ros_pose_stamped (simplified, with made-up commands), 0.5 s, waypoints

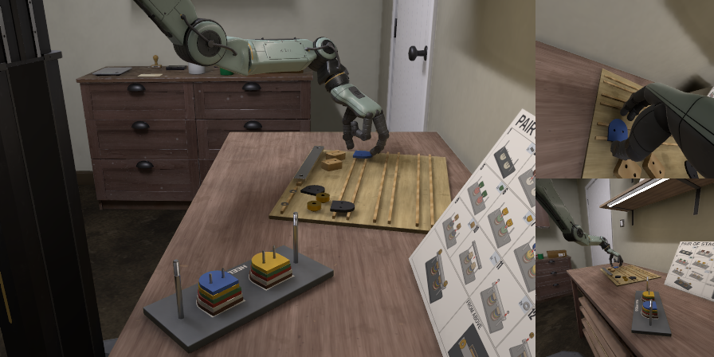R 604 407 45, 0 0 -100, 92 -40 1, 56, tips 20 19 148, 30 94 150, 8 94 150, -13 49 79. Base. Camera 737 -925 452, -27 90 -35, 96 28 -2
pose: {position: {x: 0.6040, y: 0.4068, z: 0.0451}, orientation: {x: 0.835, y: 0.550, z: 0.001, w: 0.003}}
gripper: {position: 0.0560}
thumb: {thumb_x: 0.0197, thumb_y: 0.0192, thumb_z: 0.1484}
index: {index_x: 0.0305, index_y: 0.0944, index_z: 0.1498}
middle: {middle_x: 0.0082, middle_y: 0.0942, middle_z: 0.1496}
ring: {ring_x: -0.0133, ring_y: 0.0486, ring_z: 0.0786}
base: {forward: 0.0000, left: 0.0000, turn_left: 0.000}

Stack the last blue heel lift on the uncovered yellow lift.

pose: {position: {x: 0.6040, y: 0.4068, z: 0.0291}, orientation: {x: 0.835, y: 0.550, z: 0.001, w: 0.003}}
gripper: {position: 0.0584}
thumb: {thumb_x: 0.0192, thumb_y: 0.0177, thumb_z: 0.1489}
index: {index_x: 0.0305, index_y: 0.0955, index_z: 0.1503}
middle: {middle_x: 0.0082, middle_y: 0.0951, middle_z: 0.1501}
ring: {ring_x: -0.0133, ring_y: 0.0478, ring_z: 0.0796}
